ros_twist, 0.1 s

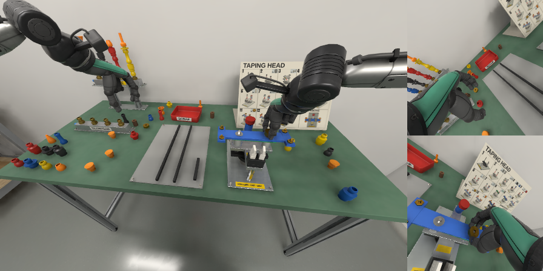R 503 -144 147, 0 0 -100, 98 -20 0, 18, tips 12 31 124, 27 62 125, 7 66 125, -10 43 56, -22 41 51. L 527 305 215, -1 1 -100, -99 17 1, 56, tips 15 -11 125, 24 -82 126, 6 -82 125, -10 -40 66, -22 -39 59. Base. Head 7 31. Camera 164 11 410, 75 10 -65, 12 -99 -2

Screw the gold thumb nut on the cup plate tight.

right_twist: {linear: {x: 0.006, y: -0.004, z: 0.000}, angular: {x: 0.01, y: -0.03, z: -0.17}}
right_gripper: {position: 0.004}
right_thumb: {thumb_x: 0.000, thumb_y: 0.000, thumb_z: 0.000}
right_index: {index_x: 0.000, index_y: 0.000, index_z: 0.000}
right_middle: {middle_x: 0.000, middle_y: 0.000, middle_z: 0.000}
right_ring: {ring_x: 0.000, ring_y: 0.000, ring_z: 0.000}
right_little: {little_x: 0.000, little_y: 0.000, little_z: 0.000}
left_twist: {linear: {x: 0.000, y: 0.000, z: 0.000}, angular: {x: 0.00, y: 0.00, z: 0.00}}
left_gripper: {position: 0.057}
left_thumb: {thumb_x: 0.000, thumb_y: 0.000, thumb_z: 0.000}
left_index: {index_x: 0.000, index_y: 0.000, index_z: 0.000}
left_middle: {middle_x: 0.000, middle_y: 0.000, middle_z: 0.000}
left_ring: {ring_x: 0.000, ring_y: 0.000, ring_z: 0.000}
left_little: {little_x: 0.000, little_y: 0.000, little_z: 0.000}
cmd_vel: {linear: {x: 0.000, y: 0.000}, angular: {z: 0.00}}
head: {pan: 0.00, tilt: 0.00}
